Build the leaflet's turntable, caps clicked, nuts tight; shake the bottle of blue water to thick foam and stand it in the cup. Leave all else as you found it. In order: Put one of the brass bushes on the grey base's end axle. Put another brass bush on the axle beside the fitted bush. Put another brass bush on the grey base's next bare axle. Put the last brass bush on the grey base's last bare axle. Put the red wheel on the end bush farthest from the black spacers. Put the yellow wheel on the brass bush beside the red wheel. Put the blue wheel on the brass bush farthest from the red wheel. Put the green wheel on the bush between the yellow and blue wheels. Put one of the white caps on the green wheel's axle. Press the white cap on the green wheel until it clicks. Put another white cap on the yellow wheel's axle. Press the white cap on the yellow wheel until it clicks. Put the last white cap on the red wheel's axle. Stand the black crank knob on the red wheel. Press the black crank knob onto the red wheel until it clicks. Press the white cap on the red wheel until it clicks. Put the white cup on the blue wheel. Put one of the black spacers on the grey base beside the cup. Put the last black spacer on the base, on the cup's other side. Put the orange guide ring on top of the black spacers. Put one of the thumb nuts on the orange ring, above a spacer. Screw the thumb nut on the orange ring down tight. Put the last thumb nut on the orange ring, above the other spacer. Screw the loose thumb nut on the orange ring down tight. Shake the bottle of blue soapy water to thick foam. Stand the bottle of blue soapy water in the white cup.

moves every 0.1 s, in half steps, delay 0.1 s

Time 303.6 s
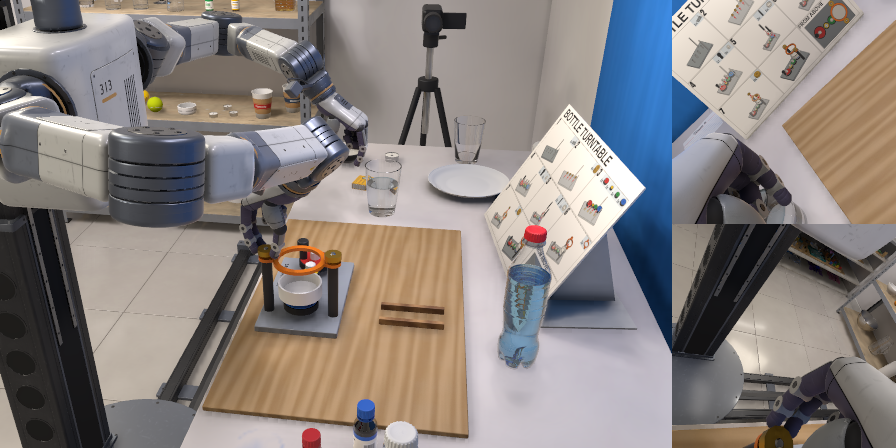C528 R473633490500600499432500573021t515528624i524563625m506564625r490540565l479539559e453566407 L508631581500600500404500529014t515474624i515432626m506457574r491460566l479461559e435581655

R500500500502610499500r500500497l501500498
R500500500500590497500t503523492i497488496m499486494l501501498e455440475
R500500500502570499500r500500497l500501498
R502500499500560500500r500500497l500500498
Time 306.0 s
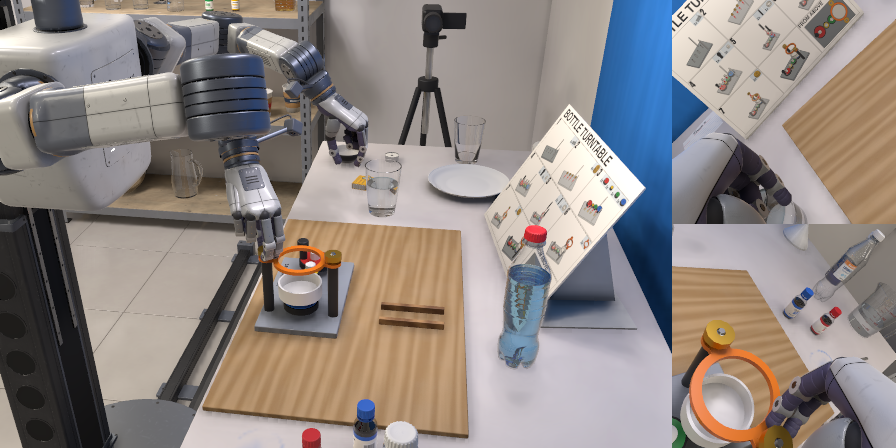C528 R473634490500600500539500408020t515529624i525562625m507563626r490543556l478542551e469555439 L508631581500600500404500529014t515474624i515432626m506457574r491460566l479461559e435581655

R500500500
Rt503522493i497489496m499488496
R500500500500496500500t501510497i498495498m500495498
R500500500500492500500t500499500i500501500m500501500
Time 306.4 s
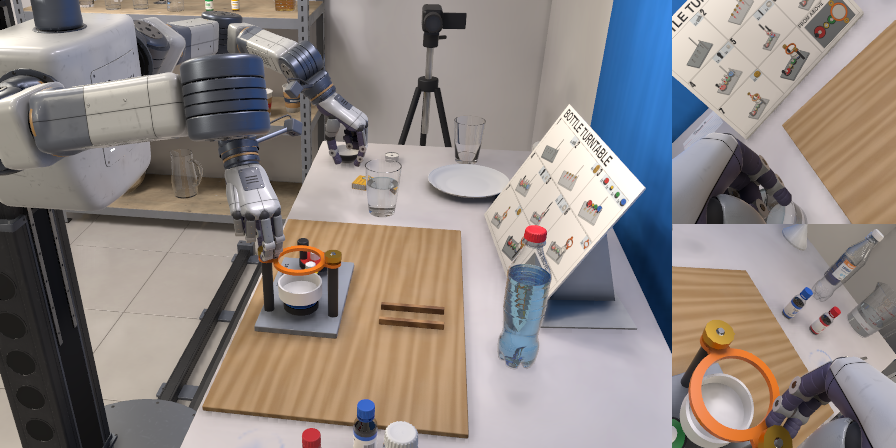C528 R473634490500600500539500408020t516529624i525563625m506563626r490543556l478542551e469555439 L508631581500600500404500529014t515474624i515432626m506457574r491460566l479461559e435581655

R500500500500470500500t500498500i500502500m500503500
R500500500500438500500t500496500i501504500m500504500
R500498500500408500500t499493500i500509500m500508500r500499502l500499501e476470456
R499498498500390500500i499507500m500506499r500498506l501498505
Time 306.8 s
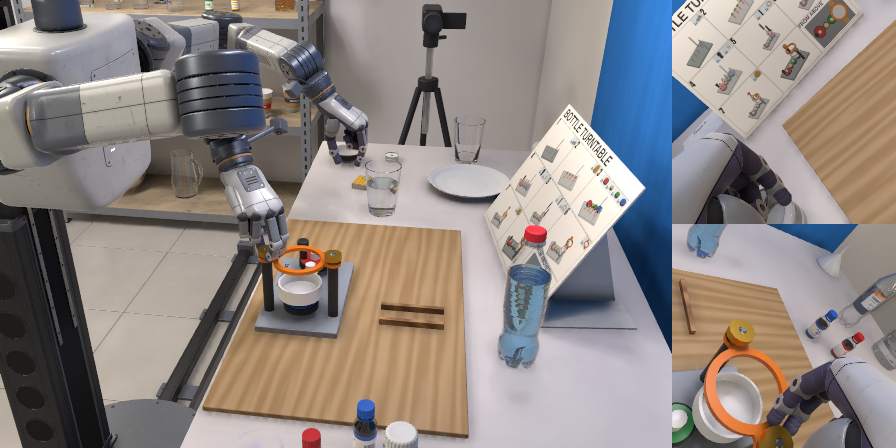C528 R473634490500600500565500424027t516525624i525566625m507567626r490543556l478542551e468553437 L508632581500600500404500529014t515474624i515432626m506457574r491460566l479461559e435581655

R499498498500382500500t499498500i499504500r500499505l500498504e449466414
R499500498500380500500m500500499r500499503l501498506
R500500500501378502500m500499500r500500502e416480385
R500500500501378502500r500500502l501499504e408482391
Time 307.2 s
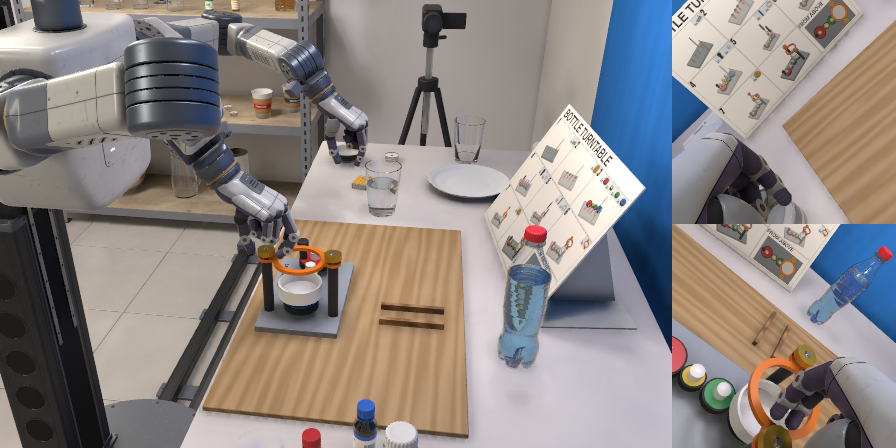C528 R473634490500600499600500495036t515522624i524572625m507572625r490541561l478539556e459547421 L508631581500600500404500529014t515474624i515432626m506457574r491460566l479461559e435581655

R500498500502382499500r500500502e413472415
R500498500502388499500r500500502
R500500500503408500500r500500502e462434502
R503498500503438500500
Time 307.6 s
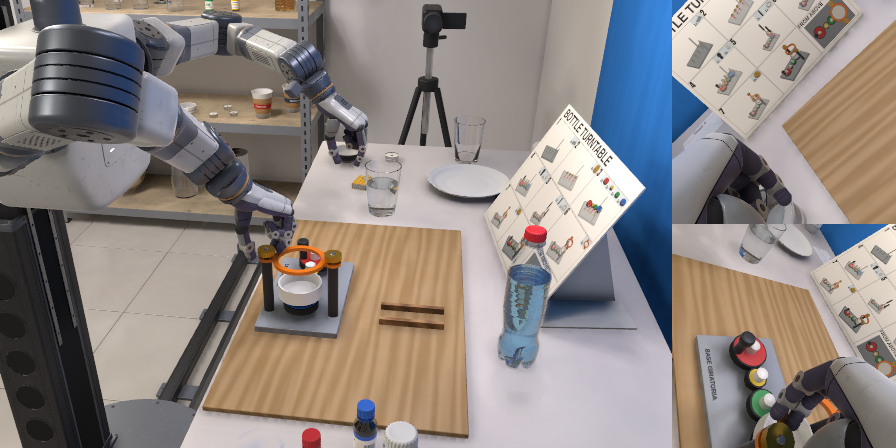C528 R472634490500600499572501569035t515522624i524572625m507571625r490541564l479539559e443542405 L508631580500600500404500529014t515474624i515432626m506457574r491460566l479461559e435581655

R504498499503466500500r500500502
R503500500501476502500r500499501e501466526
R502500499500478500500e502478520
R502500499500478500500e503488510
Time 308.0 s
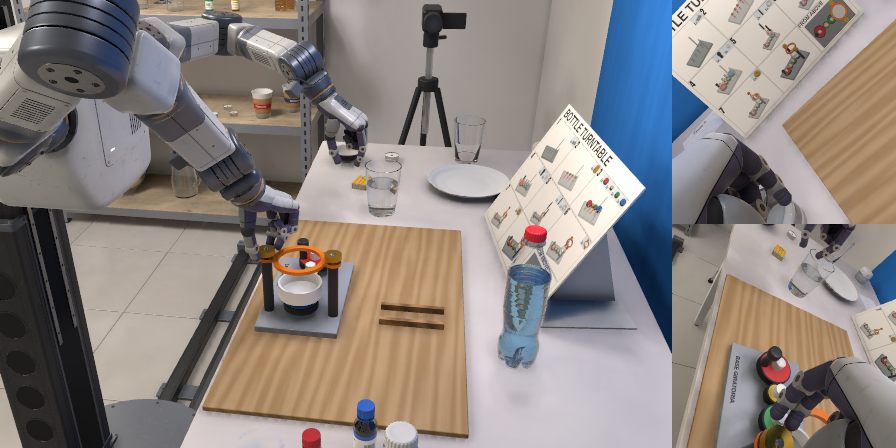C528 R472634490499600500551500586035t515522624i524572625m507571625r490541566l479539559e441531410 L508632581500600500404500528014t515474624i515432626m506457574r491460566l479461559e435581655

R502500499500478500500e501500502
R501500502500476500500e500514490
R501500502500476500500
R498500501500476500500
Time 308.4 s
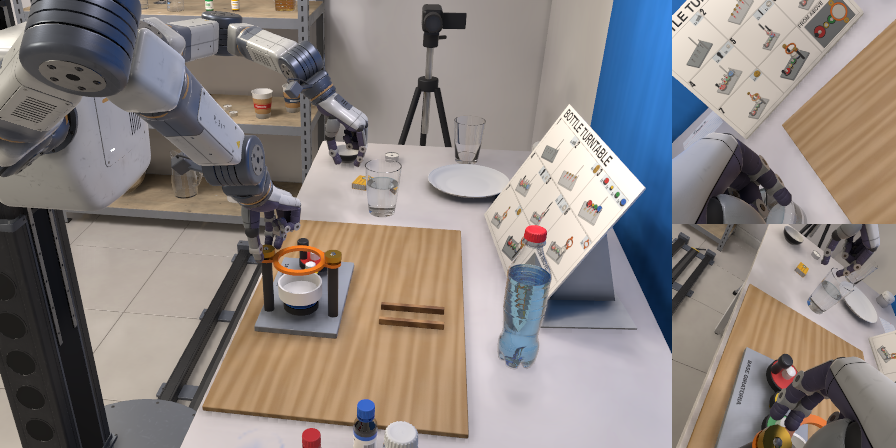C528 R473633490500600500537500593035t515522624i524572625m507571625r490540566l479539559e441530411 L508632581500600500404500529014t515474624i515432626m506457574r491460566l479461559e435581655

R499500498500470500500
R499502498500450500500e499620440
R500500500500430500500e508640453
R500500497500418500500e521622481
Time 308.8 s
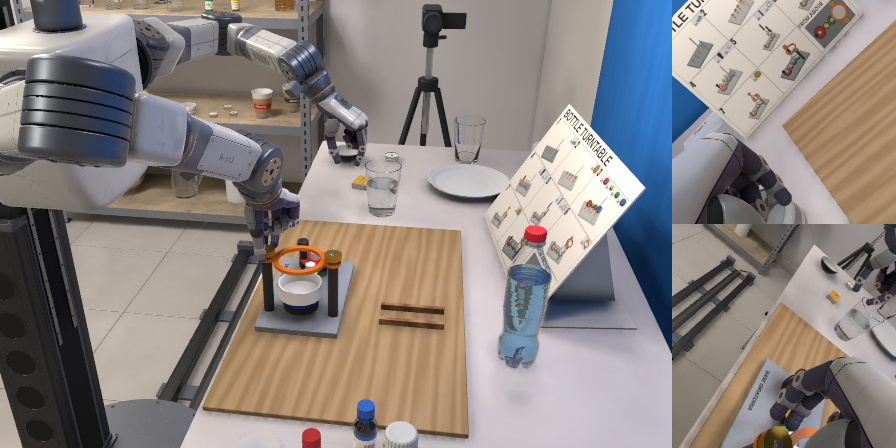C528 R472633490500600499510501600035t515522624i524572625m507571625r490540566l479539559e441547401 L508631581500600500404500529014t515474624i515432626m506457574r491460566l479461559e435581655

R502500499500402500500
R501500502500388500500e563542551
R500500503500380500500
R501500502500382500500e570514575
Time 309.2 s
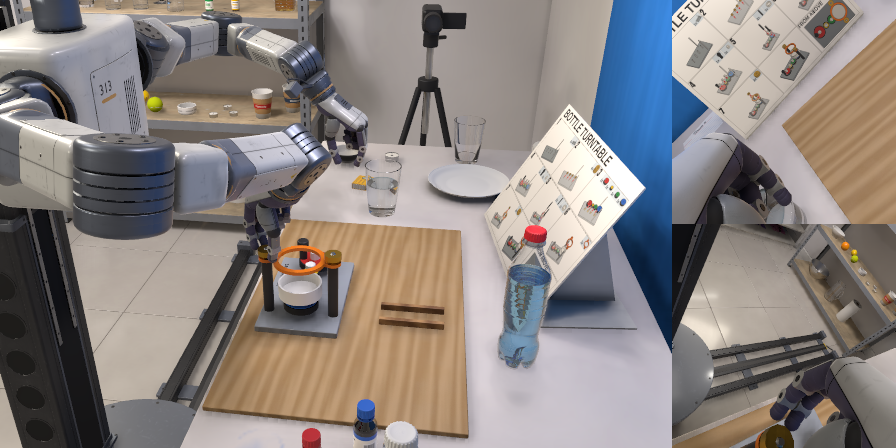C528 R473634490500600500443500582035t515522624i524572625m507571625r490540566l479539559e449565402 L508632581500600500404500528014t515474624i515432626m506457574r491460566l479461559e435581655

R500500500500400500500 Le500494500
R500500500498424501500e543494560
R500502500497458500500
hold
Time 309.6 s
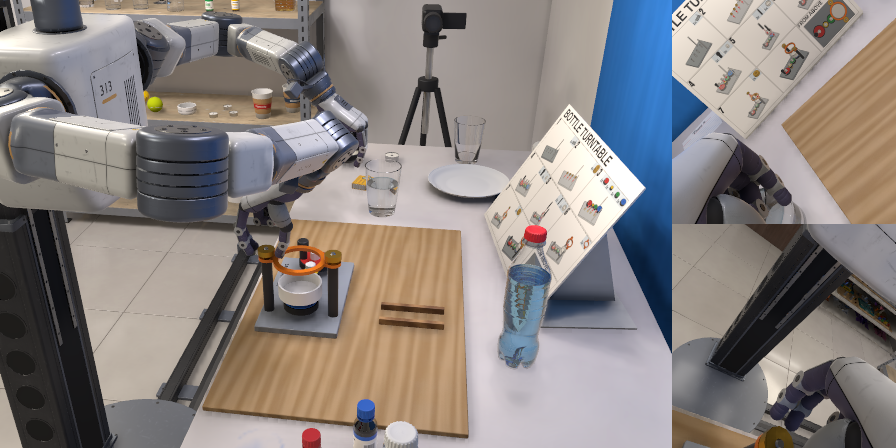C528 R473633490499600500405499532035t515522624i524572625m507571625r490540566l479539559e460568416 L508632581500600500404500529014t515474624i515432626m506457574r491460566l479461559e435581655

hold
R499500498500500500500
Ri500499500m500499500
R500500500t500504500i500495500m500495500
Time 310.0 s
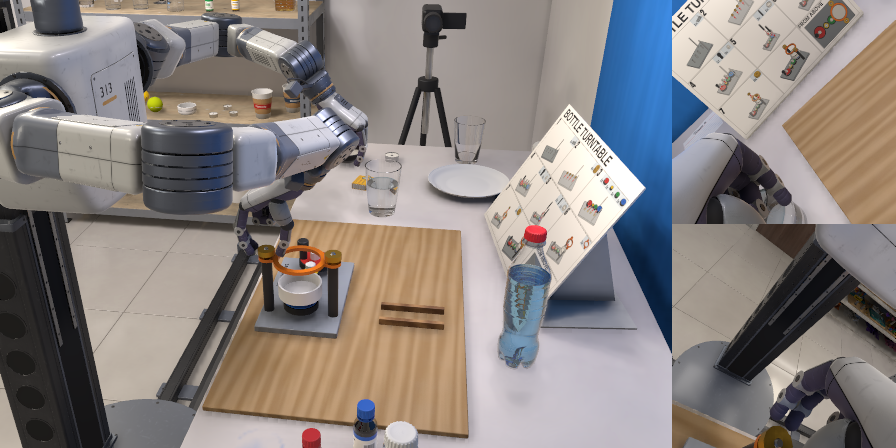C528 R473633490500600500404500529035t515522624i524572625m507571625r490540566l479539559e461567418 L508631581500600500404500529014t515474624i515432626m506457574r491460566l479461559e435582655

R500500500500502500500
Rt500504500i500495500m500495500
R500500500500504500500t500504500i500495500m500495500
R500500500500512500500i500495500m500495500
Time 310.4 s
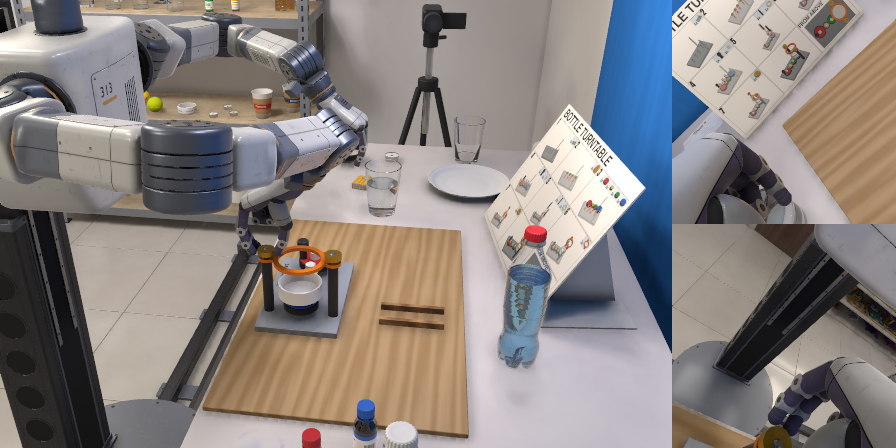C528 R473633490500600500405500530026t515526624i524566625m507566625r490540566l479539559e461567417 L508631581500600500404500528014t515474624i515432626m506457574r491460566l479461559e435582655

R500500500500522500500t500499500i500495500m499500500
R502502499500546500500t500501500i499499500m500499500
R502502499500578500500t502512497i499495498m500494497r500500499l500501499e458496444
R502502499500602500500t502520495i498492497m500491497r500500497l501500497
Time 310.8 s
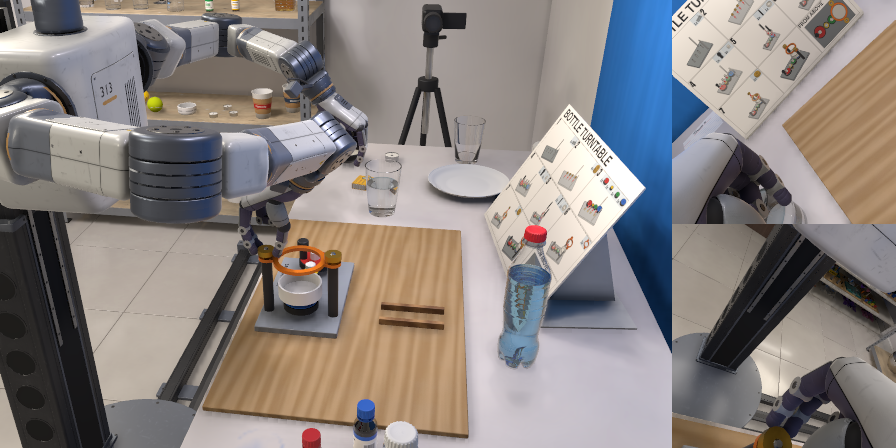C528 R473633490499600499415500552024t515526624i524564626m506565626r490540566l479539559e459567414 L508632581500600500404500529014t515474624i515432626m506457574r491460566l479461559e435582655

R499500498500612500500t502515496m499493497e431476431
R499500498502612499500t503516495i498490497m499492497r500500497l501500497
R500498500502606499500t504518494i498489496m500491496r500500497l500500497
R500498500500596500500t505522493i498487496m500489496e455434478
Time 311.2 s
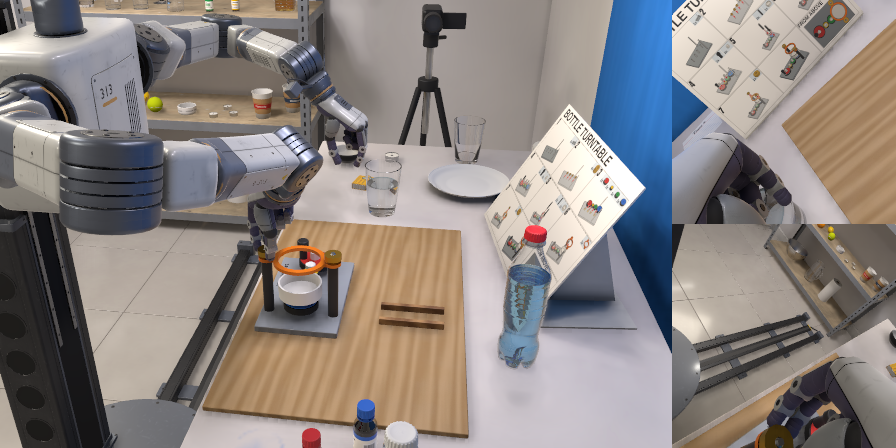C528 R473634490500600500474500597020t514529624i524564625m506564625r491540562l479539556e446564401 L508632581500600500404500529014t515474624i515432626m506457574r491460566l479461559e435582655

R500500500500576500500t505523492m500488495r500500497l500500498
R500498500499560498500r500500497l500501498
R499500498500552500500t504521493m499489496l500501498
R497500500500552500500t504515496i498491497m499492497r499501498l500501498e492474503
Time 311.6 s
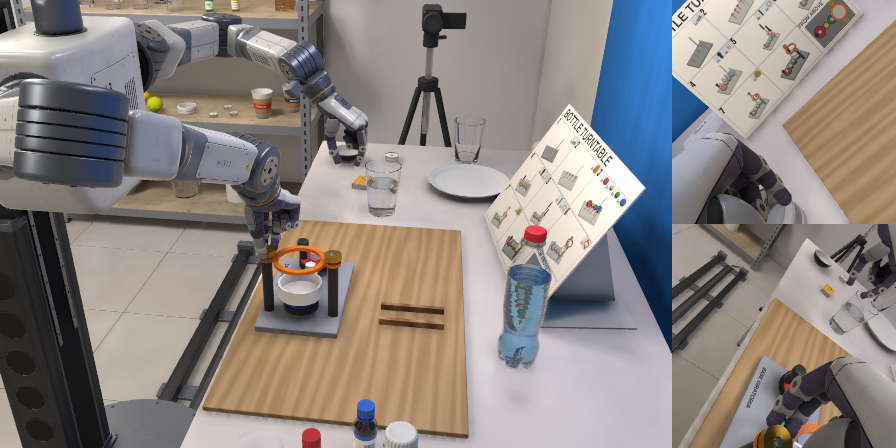C528 R473634490500600499525501597020t514529624i524564625m507563625r491540559l479540553e440551398 L508631581500600500404500528014t515474624i515432626m506457574r491460566l479461559e435582655

R497500500500556500500e491524484
R500500500500560500500t506518494i498489496m500491496l500501499e494566475
R500500500500564500500t507521493i498489496m500489495r500501499l500501499e501584477
R499500498500564500500t508524492i498488496m500488495e508578487
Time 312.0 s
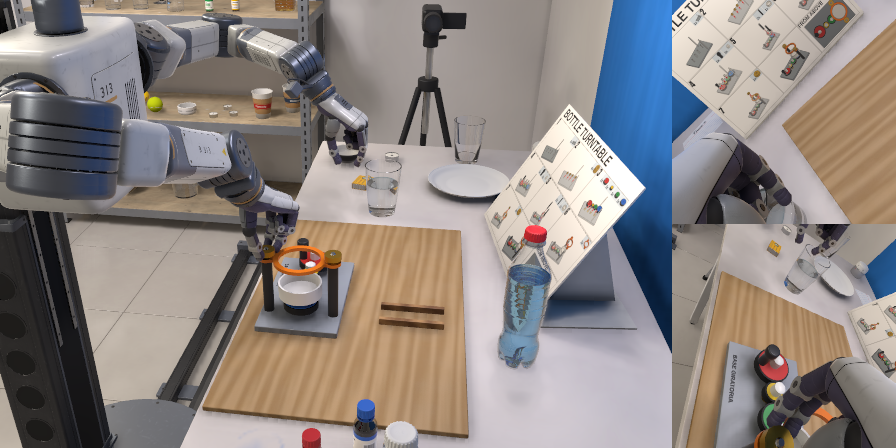C528 R472634490499600500560500580020t512529624i524563625m506564625r490541557l478541552e438553397 L508632581500600500404500529014t515474624i515432626m506457574r491460566l479461559e435582655

R500498497500554500500m499488495r500501499l500501499
R502498499500542500500t509523492r500502499
R500500500499536498500
R500500500500492500500
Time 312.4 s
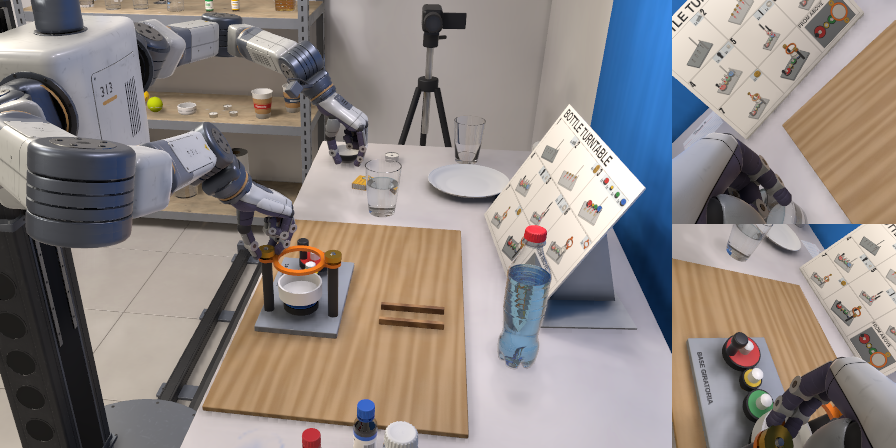C528 R473634490500600501584500555020t511529624i525563625m506564625r490542556l478542551e440564396 L508631581500600500404500528014t515474624i515432626m506457574r491460566l479461559e435582655

hold
Rt511523492i497488496
hold
hold
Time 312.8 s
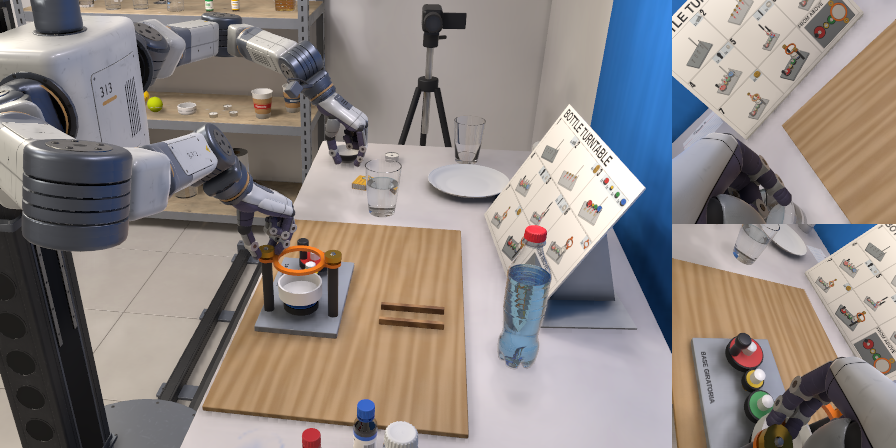C528 R473634490500600501580500561020t513529624i524563625m506563625r490543556l478542550e440564395 L508631581500600500404500529014t515474624i515432626m506457574r491460566l479461559e435582655

Rt506516495i498491497m500493497
R498500501500500500500t501504499i500498499m500498499
R498500501500498500500t500499500i500502500m500501500
R498500501500492500500t500497500i500504500m500503500
R499500498500474500500t501494500i500507500m500506500r500499501l500500501e488482494
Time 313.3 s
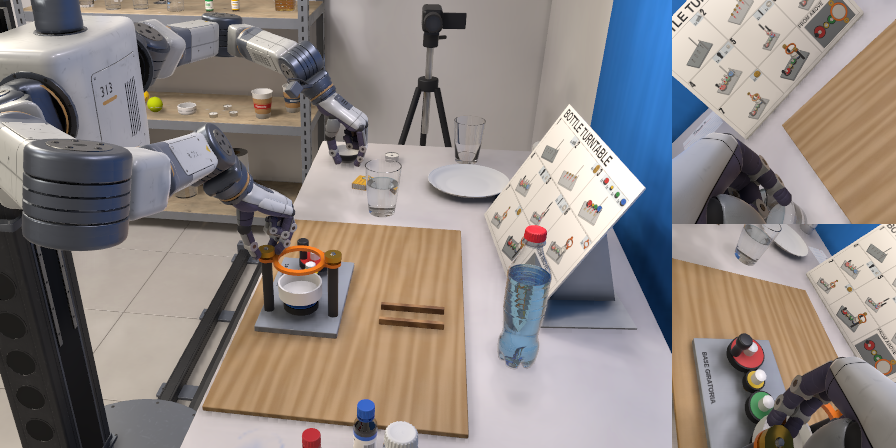C528 R473634490500600501579500562023t512527624i524565625m506565625r490543556l478542550e440564395 L508632581500600500404500529014t515474624i515432626m506457574r491460566l479461559e435582655

R499500498500456500500t502494500i500507500m500507500r500498504l500498504
R502498499500444500500t502496500i500504500m500506500l501497504
R502498499500446500500m500502500r500499507l500499504
R503498500500466500500t501500500r500499505l501500502
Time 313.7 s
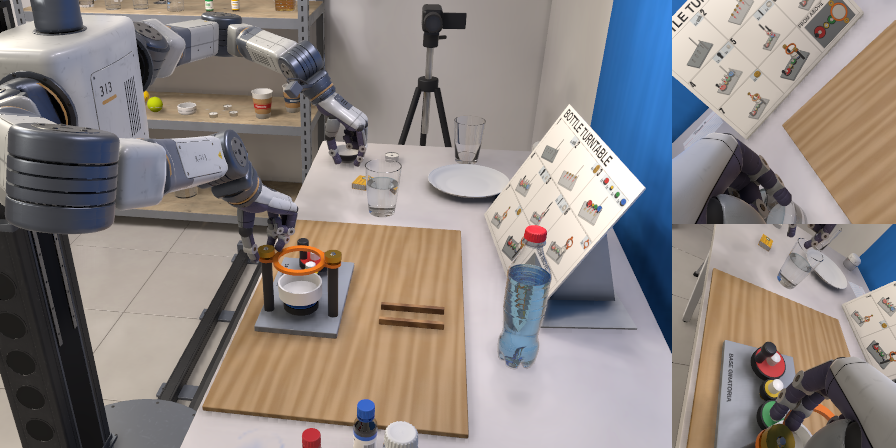C528 R472634490499600500556500583036t514522624i524572625m506572625r490541560l478539554e437560394 L508631581500600500404500528014t515474624i515432626m506457574r491460566l479461559e435581655

R501500502500486500500r500499504l500500502
R500500500r500500502
Rr500500502l500500502
hold
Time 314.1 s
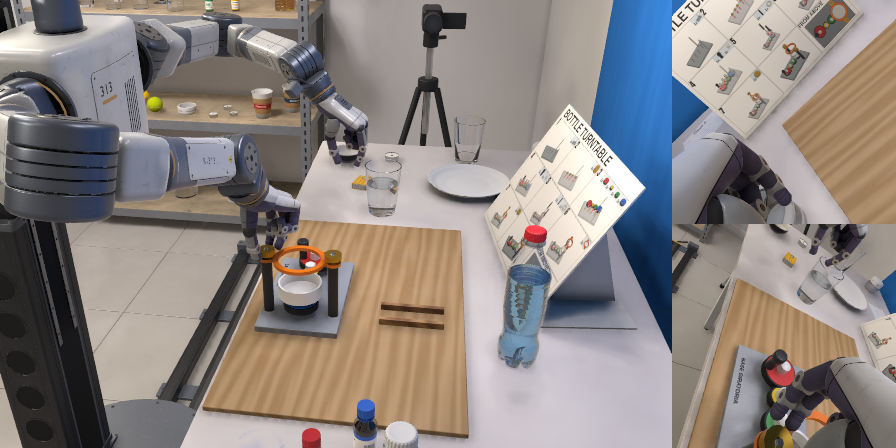C528 R473633490499600500547500588035t515522624i524572625m506572625r490540564l478539556e437558395 L508631581500600500404500529014t515474624i515432626m506457574r491460566l479461559e435581655

Rt500504500i500495500m500495500l501500503
hold
Ri500495500
Rt500503500i500495500m500495500
R500500500500502500500i500495500
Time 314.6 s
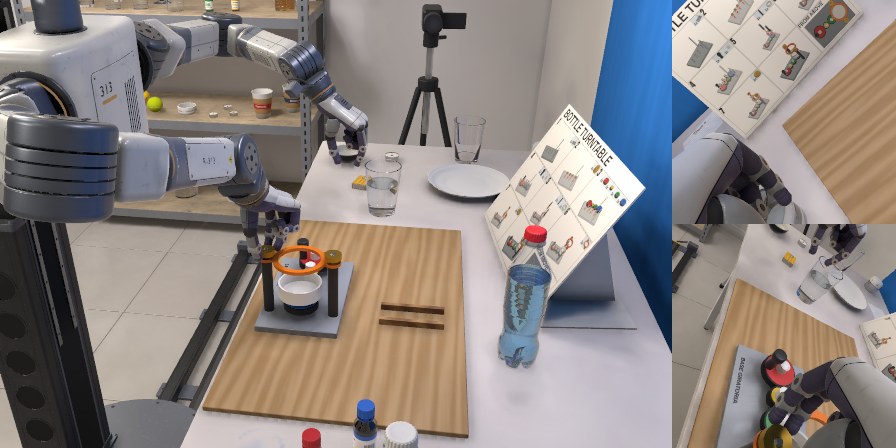C528 R473633490499600500547500588027t515525624i524567625m506567625r490540566l479539560e437558395 L508631581500600500404500529014t515474624i515432626m506457574r491460566l479461559e435581655

R500500500500504500500t500503501i500497500m501500500
R497500500500508500500t500503501i499501500
R499500498500514500500t500504499i499496499m500496499
R499502498500522500500t502516495i498489497m499489496r500500498l500500498
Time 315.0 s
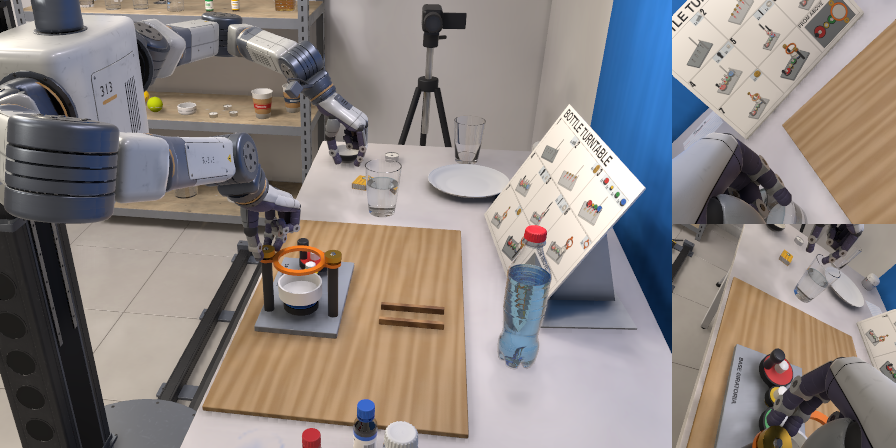C528 R473633490499600500550500587024t515527625i524565626m507567625r490540566l479539560e437558395 L508632581500600500404500529014t515474624i515432626m506457574r491460566l479461559e435581655

R500502500500528500500t503527489i498483494m499483493r500500497
R500500500500532500500t504530487i497482493m499482492l501500497
R500500497500534500500t505531488i497482494m499482493r500500497e506510501
R500500497500536500500t507530488r500500497l501500498
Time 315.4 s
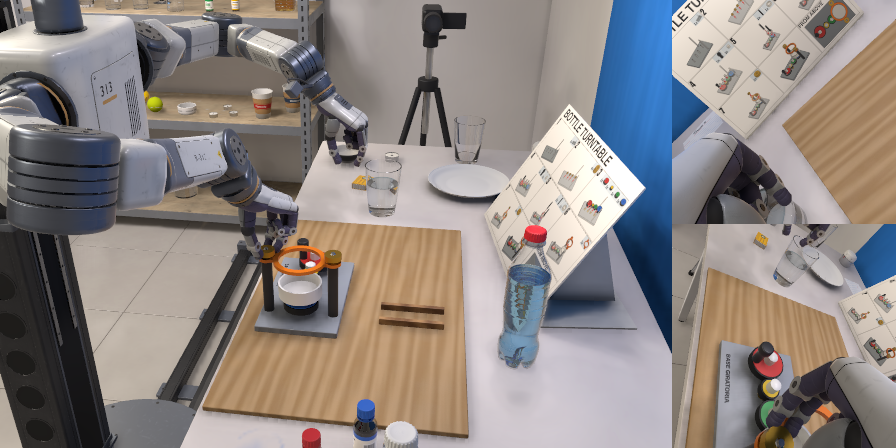C528 R472634490499600501564500577019t512530623i525562625m506564625r490540563l479539557e438561394 L508632581500600500404500529014t515474624i515432626m506457574r491460566l479461559e435581655

R502500499500536500500l500500498
R502500499500532500500t510530487r500500497l500500498
R503500498499522498500
R502498496499516498500t513531487m501482492r500501497l500501498
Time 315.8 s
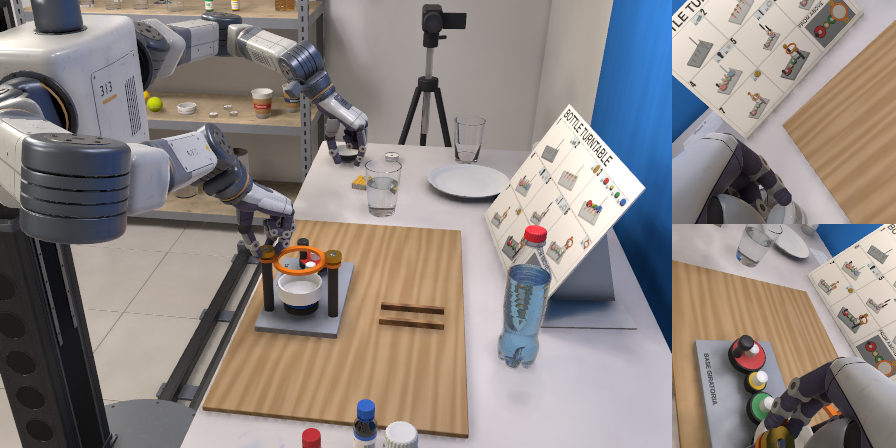C528 R472634491499600501580500560017t509530623i526560625m505564625r490540560l479540555e440563395 L508631581500600500404500528014t515474624i515432626m506457574r491460566l479461559e435581655

R503498498500514500500
R503500498498514501500
R500500497498512501500t514531487i495483493r499501498l500501498
R499500498498512501500
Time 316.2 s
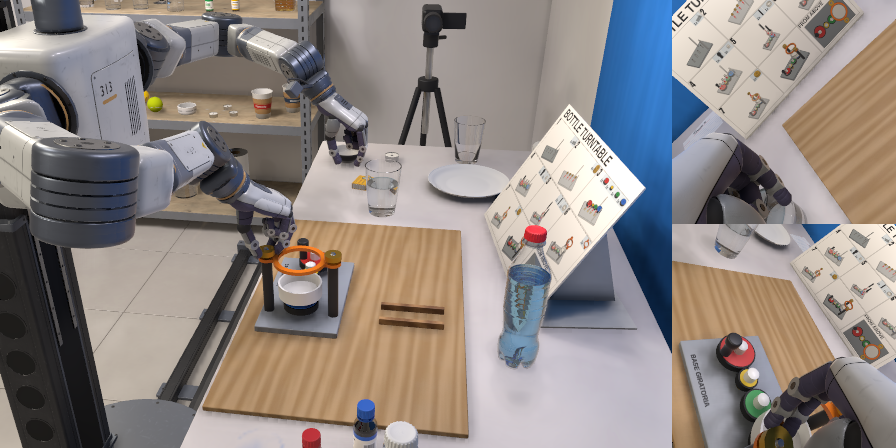C528 R473633490500600501586500551018t509530623i526561626m508564626r491541558l479541553e441564396 L508632581500600500404500529014t515474624i515432626m506457574r491460566l479461559e435581655

R499500498500512500500t515531487r499501499
R499500498500512500500
R499500498500512500500t516532486m497482491r500502499e510492510
R500500500498512501500
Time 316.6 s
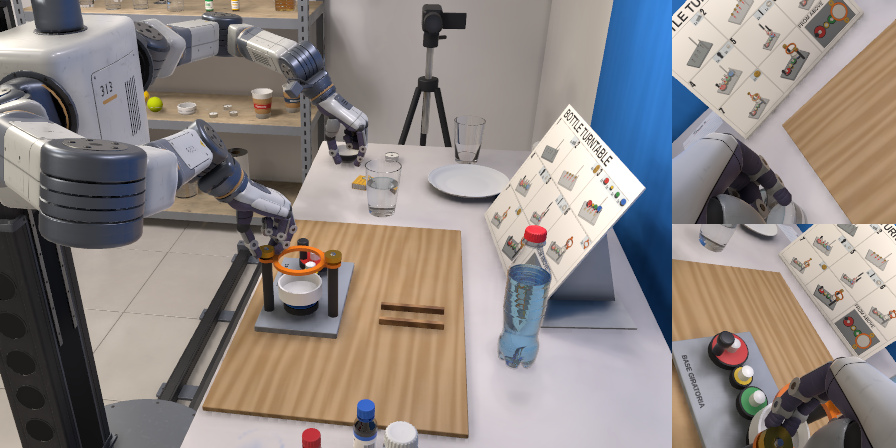C528 R473633490500600501589500545018t510530623i525562626m508564626r490542556l478541551e443565397 L508632581500600500404500529014t515474624i515432626m506457574r491460566l479461559e435581655

R500498500498514501500t517532486
R500500500500498500500
R500500500502492499500t518532486m500484493
hold
